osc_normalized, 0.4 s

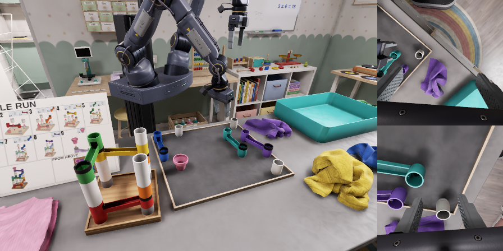R 478 -87 909, 7 21 -98, -95 32 0, 52. L 431 100 1178, 0 0 -100, 0 100 0, 110. Base. Camera 794 -842 1298, -48 72 -50, 83 56 1

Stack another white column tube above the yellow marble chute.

[0.161, 0.497, -0.182, 0.047, -0.013, -0.018, 0.05, 0.000, 0.003, 0.000, 0.000, 0.000, 0.000, -1.00, 0.000, 0.000, 0.000]
